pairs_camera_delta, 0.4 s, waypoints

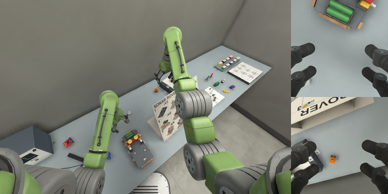R 120 -104 699, 0 62 79, -94 26 -20, 61, tips 18 -39 147, 18 38 147, -18 38 147, -18 -39 147. L -162 170 704, 0 62 79, -51 67 -53, 67, tips 19 42 146, 18 -41 147, -18 -42 147, -18 42 147. Base. Head 0 52. Camera 1604, 0 -62 -79

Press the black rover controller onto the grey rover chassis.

R: position x=+1 y=+1 z=+0 rotation rx=-0.1 ry=+23.9 rz=+30.3 grip=+1 thumb thumb_x=+0 thumb_y=+0 thumb_z=+0 index index_x=+0 index_y=+0 index_z=+0 middle middle_x=+0 middle_y=+0 middle_z=+0 ring ring_x=+0 ring_y=-1 ring_z=+0 | L: position x=-2 y=-2 z=-2 rotation rx=-0.1 ry=-0.5 rz=-0.3 grip=-1 thumb thumb_x=+0 thumb_y=+0 thumb_z=+0 index index_x=+0 index_y=+0 index_z=+0 middle middle_x=+0 middle_y=+0 middle_z=+0 ring ring_x=+0 ring_y=+0 ring_z=+0 | base forward=+0 left=+0 turn_left=+0.0
